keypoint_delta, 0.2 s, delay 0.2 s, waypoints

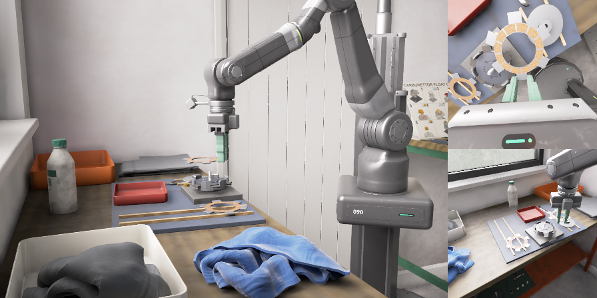R -7 214 1173, 0 100 0, 26 0 96, 18. Camera 312, 0 16 99, 100 1 0

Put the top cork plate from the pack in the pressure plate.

R488502541502500519494500483
